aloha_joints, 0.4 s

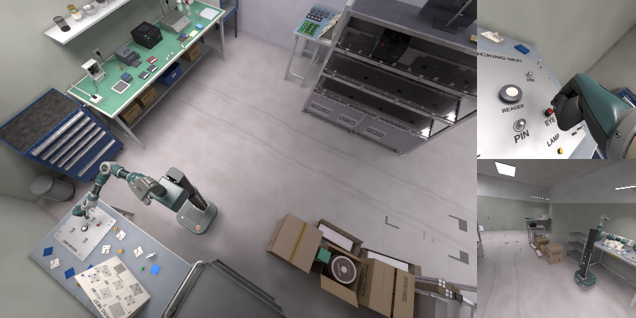R joints 90 86 -117 86 24 -35 95, 523 -626 922, 29 -17 -94, 66 -68 33, 0, tips 21 44 80, 17 48 125, 6 44 75, -10 40 66, -23 38 60. Torso joints 721. Base. Camera 92 603 2585, -36 -21 -91, -51 86 1
[1.579, 1.509, -2.035, 1.502, 0.414, -0.614, 1.650, 0.00, 0.021, 0.044, 0.080, 0.017, 0.048, 0.125, 0.006, 0.044, 0.075, -0.010, 0.040, 0.066, -0.023, 0.038, 0.060, 0.721, 0.000, 0.000, 0.000]

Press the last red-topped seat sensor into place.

[1.515, 1.498, -2.052, 1.463, 0.327, -0.561, 1.766, 0.00, 0.021, 0.044, 0.080, 0.017, 0.048, 0.125, 0.006, 0.044, 0.075, -0.010, 0.040, 0.066, -0.023, 0.038, 0.060, 0.721, 0.000, 0.000, 0.000]
